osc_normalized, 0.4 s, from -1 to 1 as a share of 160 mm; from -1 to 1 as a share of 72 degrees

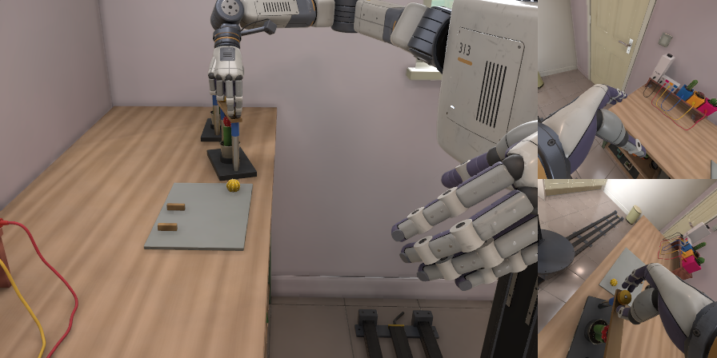R 446 -440 172, 0 0 -100, 21 98 0, 35, tips 14 22 125, 23 72 126, 7 72 125, -10 41 66, -22 39 59. L 432 367 325, 53 -58 -62, -73 -68 1, 96, tips 15 12 123, 21 -106 124, 4 -106 125, -13 -107 122, -28 -104 102. Base. Camera 650 683 513, -22 -88 -42, -97 25 0

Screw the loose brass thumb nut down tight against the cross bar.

[0.002, 0.001, 0.002, -0.001, 0.002, 0.039, 0.27, 0.000, 0.000, 0.000, 0.000, 0.000, 0.000, 0.000, 0.000, 0.000, 0.000, 0.000, 0.000, 0.000, 0.000, 0.000, 0.000, 0.000, 0.000, 0.000, 0.000, 0.000, -1.00, 0.000, 0.000, 0.000, 0.000, 0.000, 0.000, 0.000, 0.000, 0.000, 0.000, 0.000, 0.000, 0.000, 0.000, 0.000, 0.000, 0.000, 0.000]
